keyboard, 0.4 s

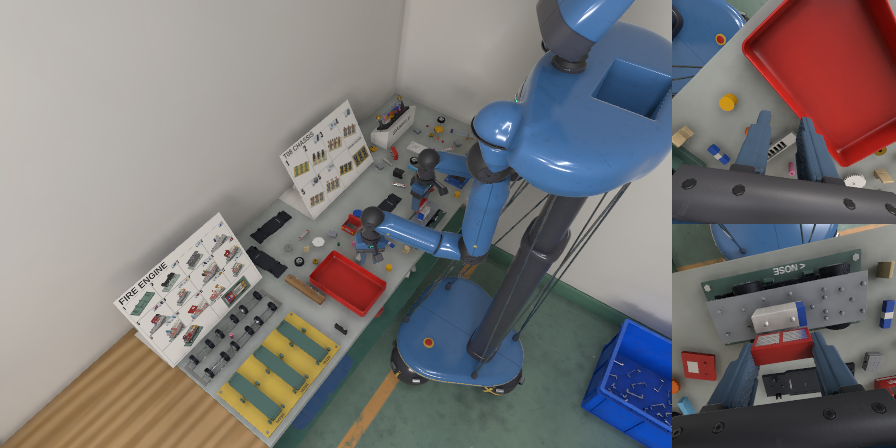R 317 1331 1166, 0 100 0, -61 0 -79, 55. L 113 1340 914, 0 100 0, -100 0 -6, 29. Base. Camera 1444, 0 78 62, 100 0 0

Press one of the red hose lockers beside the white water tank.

R> d1 f24 s1 x10
